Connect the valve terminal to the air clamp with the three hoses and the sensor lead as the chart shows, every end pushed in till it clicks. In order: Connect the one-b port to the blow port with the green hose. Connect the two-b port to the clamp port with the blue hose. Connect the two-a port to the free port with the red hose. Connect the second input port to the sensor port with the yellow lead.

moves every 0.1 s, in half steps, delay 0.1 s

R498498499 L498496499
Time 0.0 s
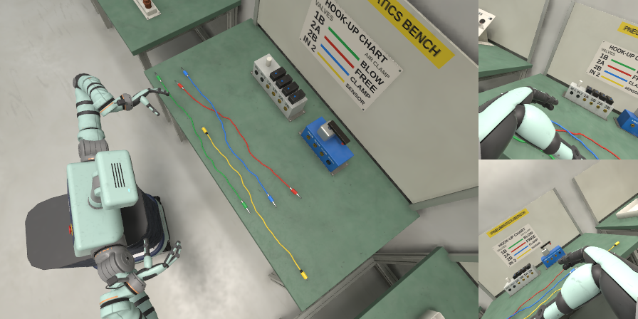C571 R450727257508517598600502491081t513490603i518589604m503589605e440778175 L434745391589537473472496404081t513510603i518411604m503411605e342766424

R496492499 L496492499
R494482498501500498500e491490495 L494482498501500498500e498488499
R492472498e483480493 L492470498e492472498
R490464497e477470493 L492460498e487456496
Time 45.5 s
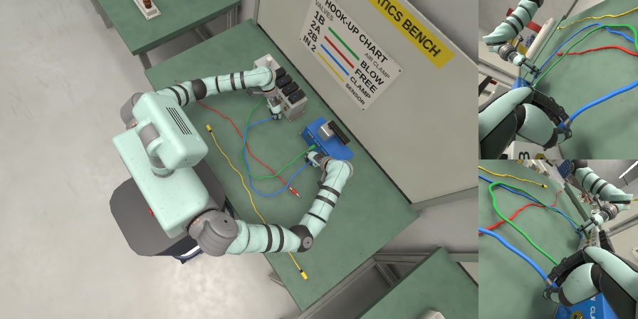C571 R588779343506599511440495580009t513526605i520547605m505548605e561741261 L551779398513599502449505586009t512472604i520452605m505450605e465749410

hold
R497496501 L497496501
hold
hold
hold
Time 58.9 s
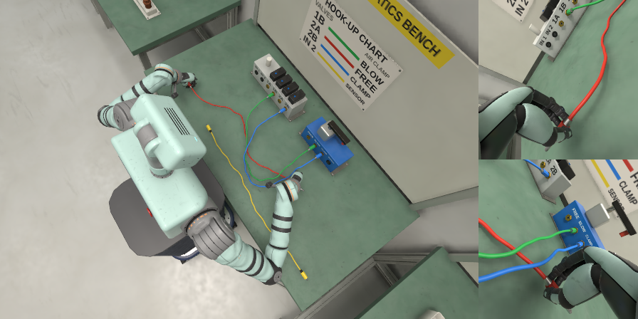C571 R571782322516599495554495584009t513526604i520548605m506548605e538763234 L456782437497599516413505451008t512472605i521452605m505450605e375764385

R497470539502464501500t501514496 L590470464498546499500e549492570
R497470539502464501500t501516495i499493497m499492496 L588470463498546499500e557488570
R499470538502464501500t501517494m499491496 L588470463498548499500i497510496m500510496e565486568
R499474538502464501500 L588472463498548499500e574488562
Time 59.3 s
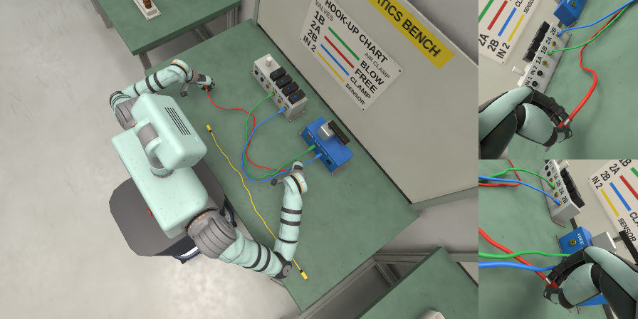C571 R571776331515599500529496596009t513527604i520548605m506548605e546757239 L476776429502599516401504484008t512472605i521452605m505450605e386762400

R499478540502464501500t502518494i498493498 L591476462498546499500e581490555
R499484540502464501500t502519493i498492497 L592484464497546498500e589494546
R497490539501462503500m498490495 L592490464497548498500e595498535
R497494539500462500500 L592494461498548499500e600500524
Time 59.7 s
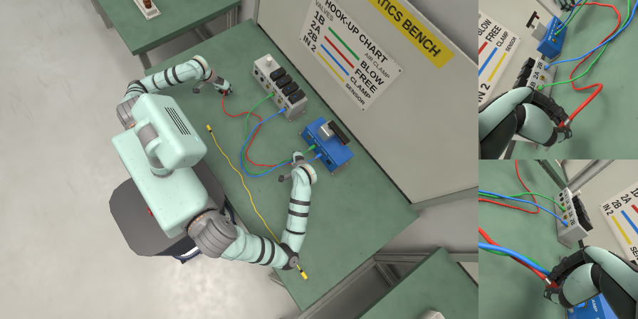C571 R571773340514599504501495600009t512527604i520548605m506548605e551754247 L497773421507599513402504519008t512472605i520452605m506450606e403759413

R499496540502464501500 L594496462498548499500e604498515
R499500540502464501500 L594498462498548499500e608496508
R499500540502462501500 L594500462498548499500e608494501
R499500540500464500500 L592502464498548499500e610490495
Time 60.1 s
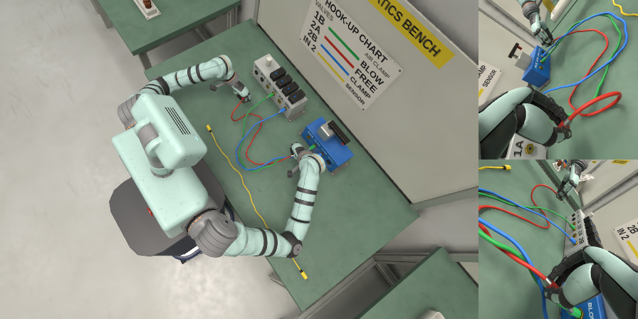C571 R571773350511599508472495596009t512527604i520547605m504548605e554751257 L518773413510599509416504554008t511471605i520452605m506449606e426758417

R499502540500466500500 L588502466498546499500e607484488
R502506536502468501500 L580506472498540499500t505480492m498511494
R507510532502474501500 L568510481499534497500
R510514524500480500500 L552514492499526497500
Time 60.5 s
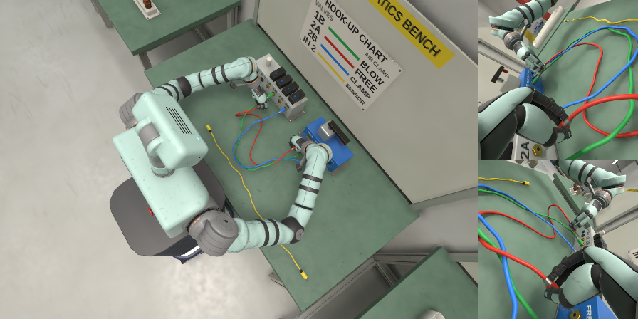C571 R571775359508599511448495585009t512527604i520547605m504548605e556749269 L537775407512599504438505578008t511472605i520452605m505449606e449755416

R514516519500486500500 L534516499499518497500
R511512512501492498500 L519514503501510498500
R508508506 L511510505501504498500
R503504502500500500500 L503506502500502500500
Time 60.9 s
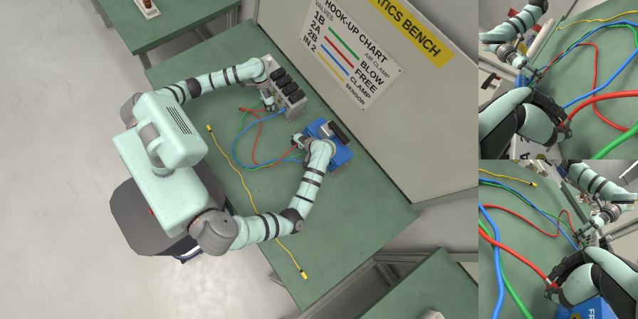C571 R574779363506599512440494580009t512527604i520547605m504548605e556748276 L544779408513599502448505585008t512472605i519452605m504450605e459752412

R500498500500500500500
hold
L498496499
hold
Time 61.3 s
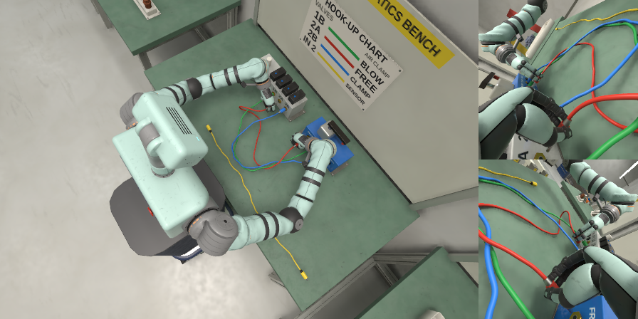C571 R575779363506599512440494580009t512527604i520547605m504548605e556748277 L544779408513599502448505586008t512472605i519452605m504450605e460751412

hold
Lt503480493m501510496
hold
hold
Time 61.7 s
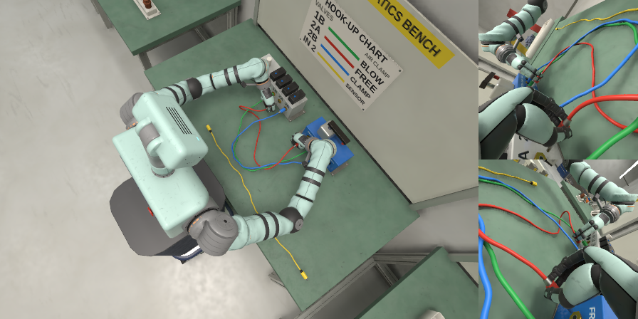C571 R575779363506599512440494580009t512527604i520547605m504548605e556748277 L544779408513599502448505586008t512472605i519452605m505450605e460751412

hold
hold
hold
hold
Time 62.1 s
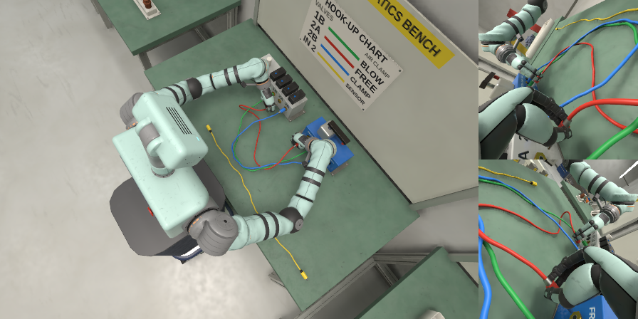C571 R575779363506599512440494580009t512527604i520547605m504548605e556748277 L544779408513599502448505585008t512472605i520452605m506449606e460751412

hold
Lm498511494
hold
hold
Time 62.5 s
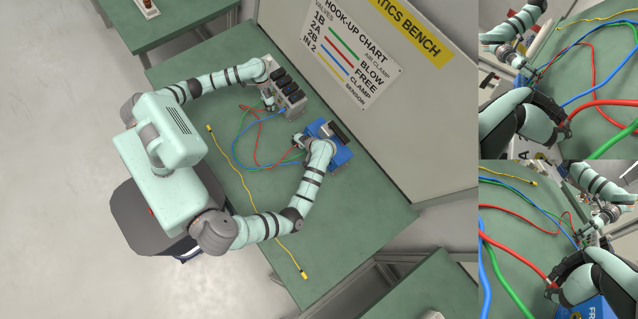C571 R575779363506599512440494580009t512527604i520547605m504548605e556748277 L544779408513599502448505585008t512472605i520452605m506450606e460751412

hold
hold
hold
hold
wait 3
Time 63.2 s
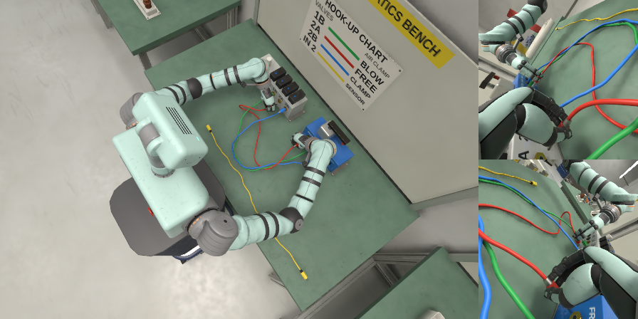C571 R575779363506599512440494580009t512527604i520547605m504548605e556748277 L544779408513599502448505585008t512472605i519453605m505450605e460751412

hold
hold
hold
hold
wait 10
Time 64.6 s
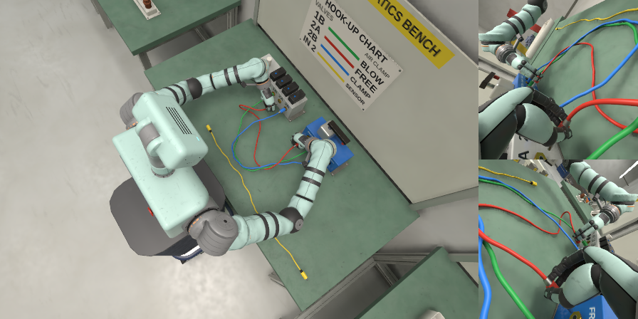C571 R575779363506599512440494580009t512527604i520547605m504548605e556748277 L544779408513599502448505585008t512472605i519453605m505450605e460751412

hold
hold
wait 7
Lt502479492i499508496m500510495
hold
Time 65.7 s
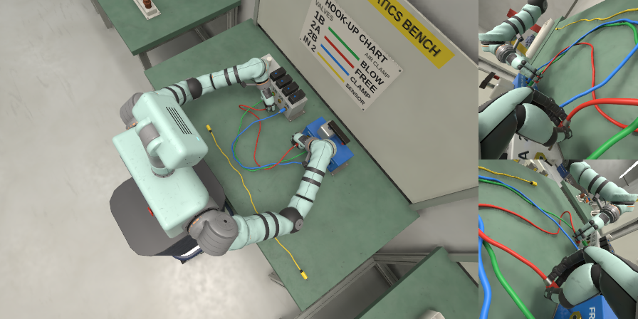C571 R575779363506599512440494580009t512527604i520547605m504548605e556748277 L544779408513599502448505585008t512472605i519453605m505450605e460751412

hold
hold
hold
hold
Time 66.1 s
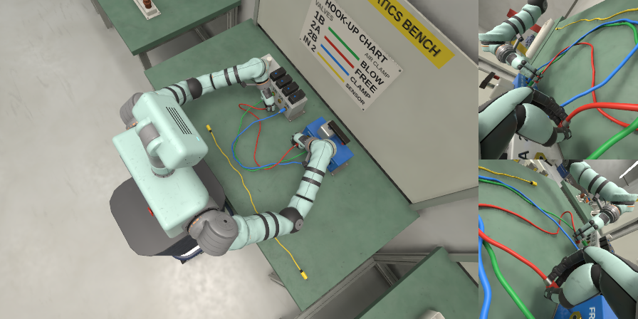C571 R575779363506599512440494580009t512527604i520547605m504548605e556748277 L544779408513599502448505585008t511472605i520453604m506449605e460751412

hold
hold
Lt505479493i498507498m498512495
hold
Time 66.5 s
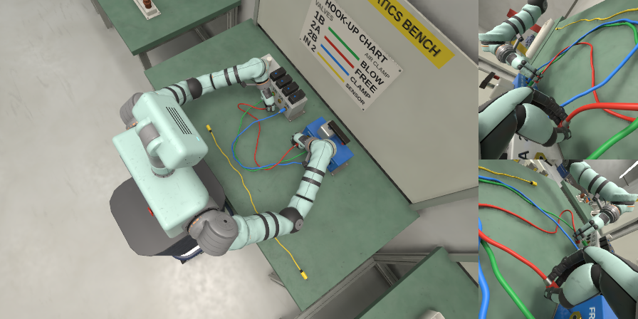C571 R575779363506599512440494580008t512527604i520547605m504548605e556748277 L544779408513599502448505585008t510472605i520453604m506449605e460751412

hold
hold
hold
hold
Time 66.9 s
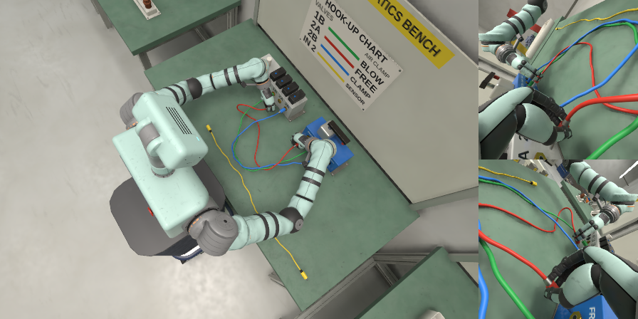C571 R575779363506599512440494580008t512527604i520547605m504548605e556748277 L544779408513599502448505585008t512472605i520452605m505449606e460751412

hold
hold
hold
hold
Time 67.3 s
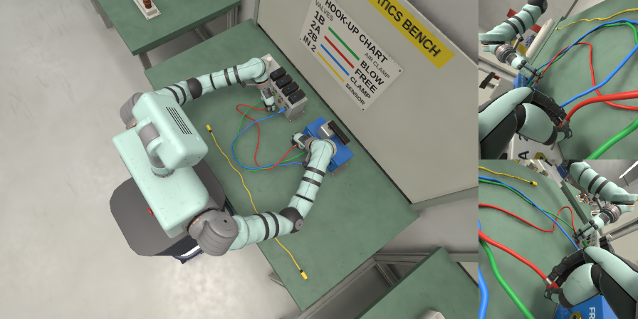C571 R575779363506599512440494580008t512527604i520547605m504548605e556748277 L544779408513599502448505585008t512471605i520452605m505449605e460751412

hold
hold
hold
hold
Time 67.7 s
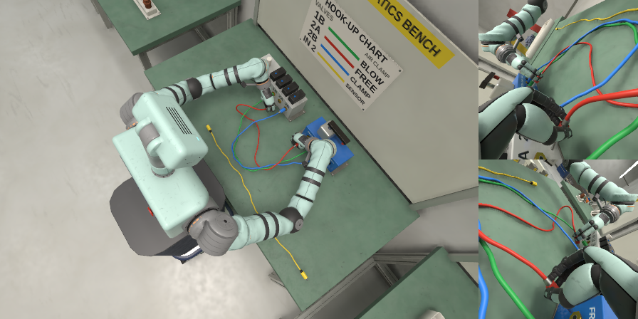C571 R575779363506599512440494580008t512527604i520547605m504548605e556748277 L544779408513599502448505586008t512471605i520452605m505449605e460751412

hold
hold
hold
R500500500 L498496499503494495500
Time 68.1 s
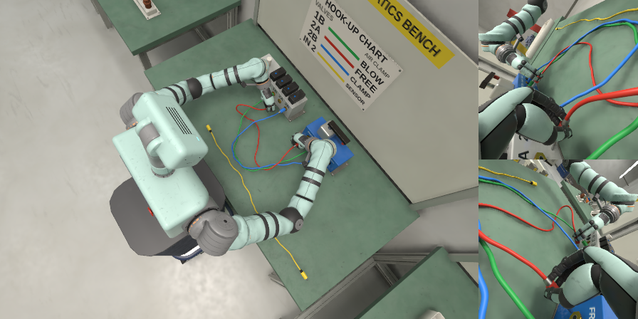C571 R575779363506599512440494580008t512527604i520547605m504548605e556748277 L544779408513599502448505585008t512471605i520452605m505449605e460751412

R502502501500498500500 L500496500507490490500
R505502503 L501496503509488487500
R508500506 L504496505509488487500t502480492
R510498507 L507498504506492492500
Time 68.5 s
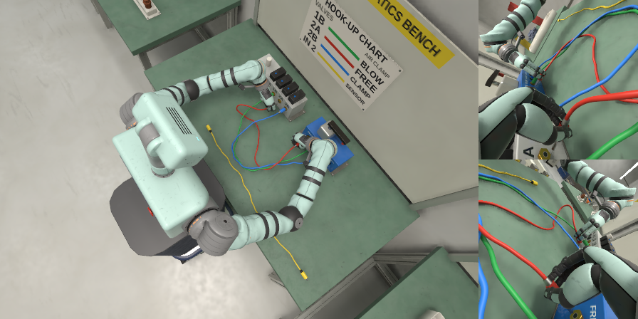C571 R576780364506599512439494579008t512527604i520547605m504548605e555747278 L545779409520598508443505582008t512471605i520452605m505449605e457754412

R510498507 L508498506502496497500
R508498506 L508496506
R507496504 L508496503
hold
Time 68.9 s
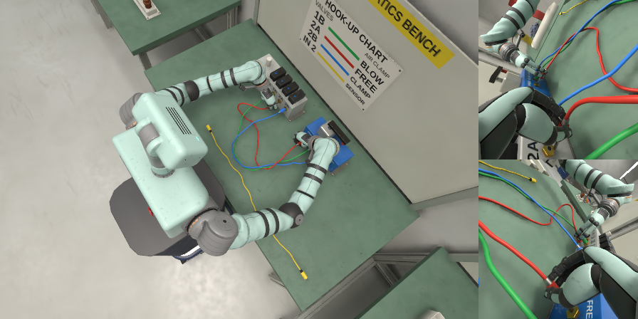C571 R578780366506599512439494579008t512527604i520547605m504548605e555746281 L547779410522597510441505580008t513471605i520452605m505449605e457755411

hold
hold
hold
Lt500481492m500512494
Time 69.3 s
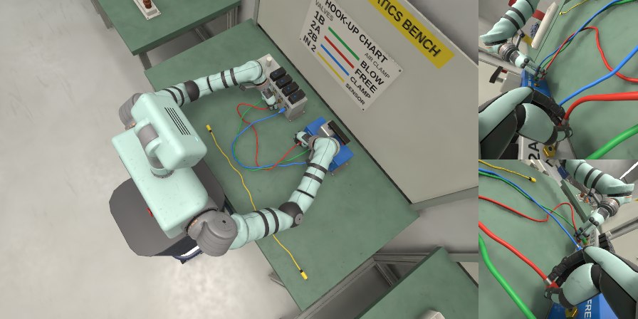C571 R578780366506599512439494579008t512527604i520547605m504548605e556746282 L547779410522597510441505580008t513471605i520452605m505450605e458754411

R502500501
hold
hold
hold
hold
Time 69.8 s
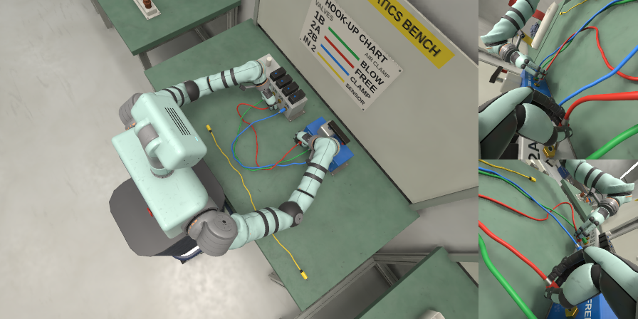C571 R579780366506599512439494579008t512527604i520547605m504548605e555746282 L547779410522597510441505580008t513471605i520452605m506450605e458754411

L494500498
L487500494t499481493
L485498490t499483494i499507497m499510495
L483496489t500486496i499505498m499509496
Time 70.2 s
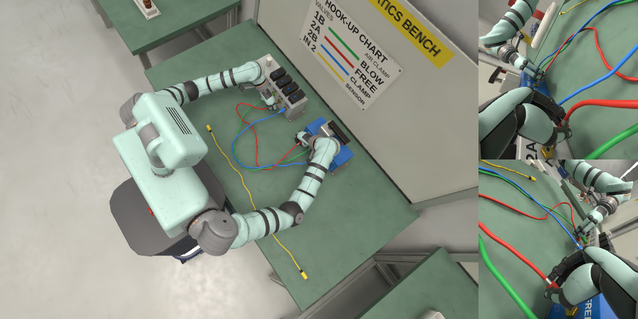C571 R579781366506599512439494579008t512527604i520547605m504548605e556746282 L546779409522597510440505580008t511472605i520453605m506450605e456755411

L487496491
R497496498 Li499503499
Lt503484495
hold
